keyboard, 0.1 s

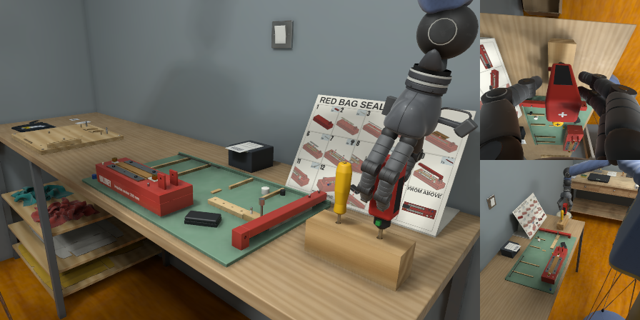R 259 238 585, -15 98 14, -70 0 -71, 65, tips 0 -45 177, 15 43 178, -15 43 177. Camera 406, 0 30 95, 100 0 0

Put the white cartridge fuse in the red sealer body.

> d1 r17
